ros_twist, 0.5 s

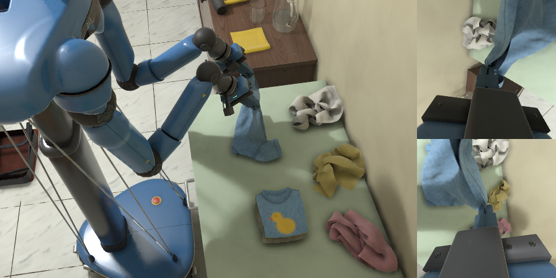R 515 19 1061, 65 0 -76, 76 -4 65, 3. L 521 167 1061, 65 0 -76, -76 -1 -65, 3. Base. Camera 297 -898 2172, 4 58 -81, 99 -13 -5

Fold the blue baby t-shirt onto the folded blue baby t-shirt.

right_twist: {linear: {x: 0.048, y: -0.033, z: 0.142}, angular: {x: -0.03, y: -0.27, z: 0.05}}
right_gripper: {position: 0.001}
left_twist: {linear: {x: 0.038, y: -0.033, z: 0.142}, angular: {x: 0.02, y: -0.29, z: 0.01}}
left_gripper: {position: 0.000}
cmd_vel: {linear: {x: 0.000, y: 0.000}, angular: {z: 0.000}}
